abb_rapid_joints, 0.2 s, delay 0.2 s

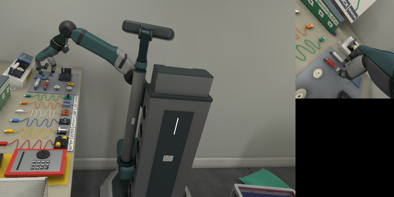R joints -82 24 44 81 -12, 136 571 845, 11 -11 -99, -2 99 -12, 12, tips 15 28 124, 15 66 125, 6 43 75. Torso joints 121. Base. Camera -1004 364 1290, 88 -23 -41, -17 -97 16
MoveAbsJ [-81.6,23.9,44.4,80.8,-12.3], vmax, fine, tool0;
g_MoveTo 11.5;
Set_thumb [15.1,28.0,124.1];
Set_index [15.2,65.7,125.4];
Set_middle [6.4,43.3,74.5];
Set_torso [121.5];
Set_base [0.0,0.0,0.0];

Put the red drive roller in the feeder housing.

MoveAbsJ [-81.7,23.9,44.4,80.9,-12.2], vmax, fine, tool0;
Set_thumb [15.4,27.8,123.9];
Set_index [15.6,65.8,125.0];
Set_middle [6.3,43.2,74.6];
Set_base [-19.3,0.0,0.0];
